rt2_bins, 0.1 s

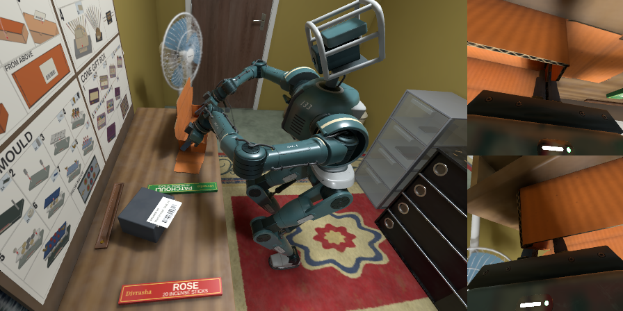R 521 -268 34, 70 -6 -71, 10 99 2, 25. L 561 23 26, 55 -5 -84, 10 100 0, 2. Base. Camera 463 786 634, -11 -76 -64, -99 5 11

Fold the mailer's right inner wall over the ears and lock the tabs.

0 128 127 130 128 128 128 204 128 128 128 128 128 128 255 128 128 128
